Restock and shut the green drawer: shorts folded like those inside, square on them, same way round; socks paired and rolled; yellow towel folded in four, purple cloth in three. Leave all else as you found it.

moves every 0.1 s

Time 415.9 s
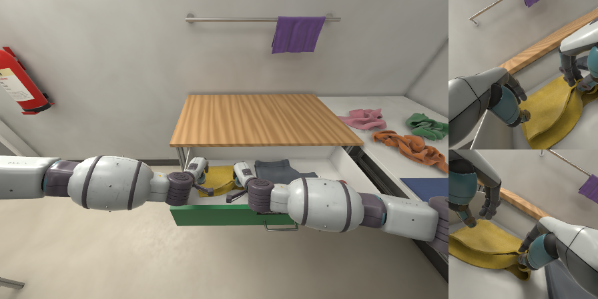C542 R516653369489593536492463593000t521549653i529569655m505566654e631590287 L476646372510593536493537407028t521466653i530418654m506418655e366560299 E500542

R500510492 L500499499
R500507493499500500500 L500500498
R500505494499500500500i500478491 L500500498t500501500i500499500
R500503496t503521491i500486494m501497497 L501499498499500500500t500505500i500496500m500496500
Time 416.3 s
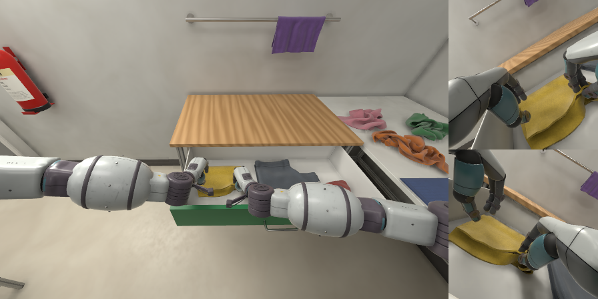C542 R516656366489593534492465593000t521549653i529569655m505566654e631592286 L476645371510593536493537407030t521467653i530417654m506417655e366559299 E500542

R500501496499500499500t501501498i501501498m501508500 Lt500508500i500492500m500492500
R501500497t500486500i500512500m501515501 L501500499t500511500i500490500m500490500e501497502
R500500497499500500500t500484500i500513500m500516501 L500501498t500509500i500491500m500491500e501497502
R500499497t500483501i500513501m500511501 L501501498
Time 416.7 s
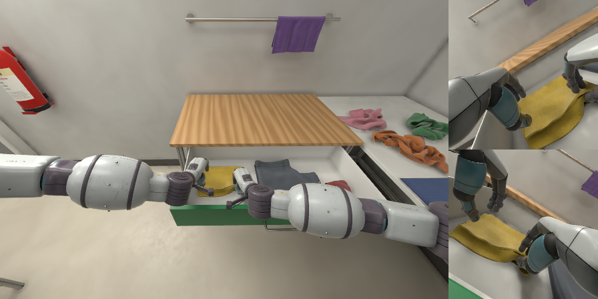C542 R516656364490594533492466594019t522539653i530578654m506579654e632592285 L477645370510593535493536407050t521477653i530407654m506407655e366558300 E500542

R500498497499500500500t500493500i500505500m500504500 L501500498
Rt500499500i500501500 L501500498499500500500
R500499498499499500500i500498500m500499500 L501500498
R500499498 L501501498
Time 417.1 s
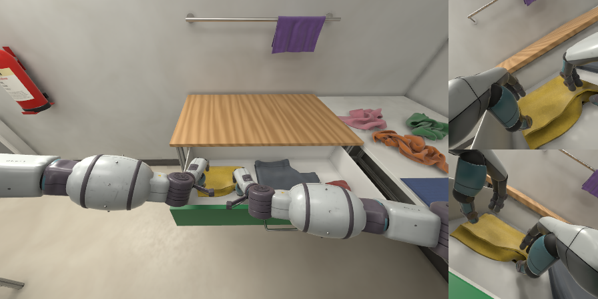C542 R516656363490594532492467594030t521533653i530583654m506583654e632591285 L477645369510593534493535407055t521479653i530404654m506404655e367558300 E500542

R500499498499500500500
R500499499e500496503 L500500498
R500499500499500500500t500497500i500503500m500503500 L501500498499500500500t500501500
R500498500t500494500i500507500m500506500 L501501498t500504500i500496500m500496500
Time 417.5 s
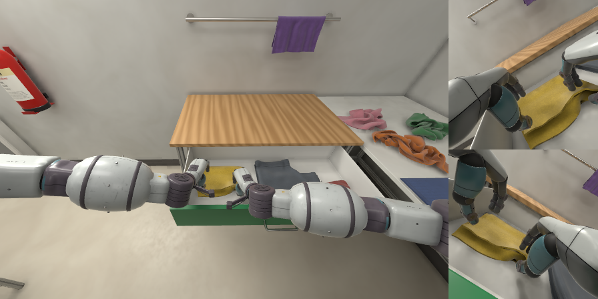C542 R516655363490595531492468594029t521533653i530583655m506583654e632590286 L477645369510594534493534406055t521480653i530404654m506404655e367558300 E500542

R500498500t500491500i500510500m500509500 Lt500508500i500493500m500493500
R500497501t500489500i500511500m500511500 L501500498i500493500
R500496501t500489500i500511500m500511500 L501500498
R500495501t500488500i500511500m500511500
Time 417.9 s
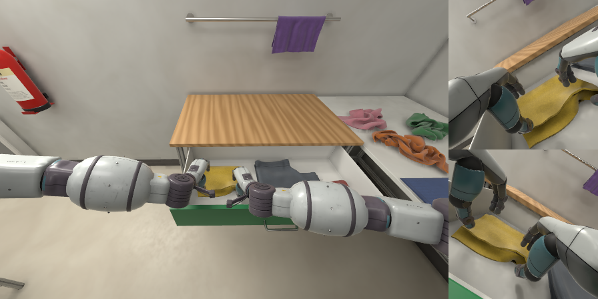C542 R516654363490595531492469595050t521523653i530594655m506593654e632589286 L478646368510594533493534406068t521486653i530398654m506398655e367559300 E500542

R500495502m500508500 L501501498
R499495503501500500500 L501501498499500500500
R499494502
R499493502 L501500499
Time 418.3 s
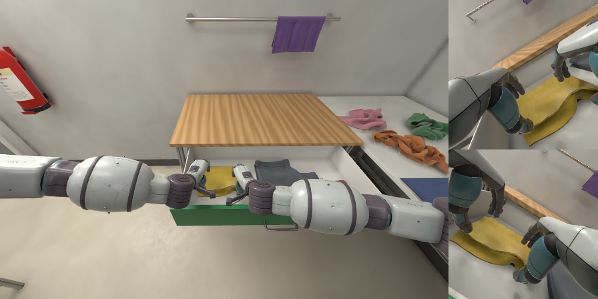C542 R516652364490594531492468594069t521513653i530603655m506603654e632589287 L478646367510594533493533406070t521487653i530397654m506397655e367559300 E500542

R500493503 L501500498
R499493504 L501500498
R499493504 L500501498
R499492504 L500501498
